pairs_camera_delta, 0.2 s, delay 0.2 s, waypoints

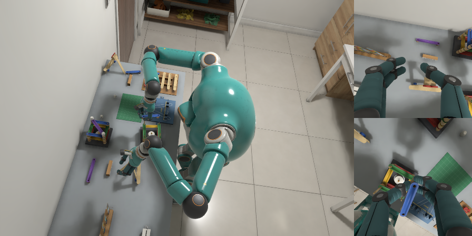R -179 -6 1526, -28 58 76, -60 -73 34, 3, tips 0 -11 144, 12 9 146, -12 9 146. L -252 222 1292, -66 50 56, -9 -80 60, 30, tips 0 24 145, 12 -23 146, -12 -23 147. Base. Camera 1421, 14 -57 -81

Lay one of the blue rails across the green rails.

R: position x=+9 y=+52 z=-23 rotation rx=+2.8 ry=+14.2 rz=+6.5 grip=-3 thumb thumb_x=+0 thumb_y=+24 thumb_z=-14 index index_x=+0 index_y=-18 index_z=-10 middle middle_x=+0 middle_y=-20 middle_z=-10 | L: position x=+0 y=+0 z=+0 rotation rx=+0.1 ry=+0.0 rz=+0.1 grip=-1 thumb thumb_x=+0 thumb_y=-1 thumb_z=+1 index index_x=+0 index_y=+0 index_z=+0 middle middle_x=+0 middle_y=-1 middle_z=-1 | base forward=+0 left=+1 turn_left=+0.0
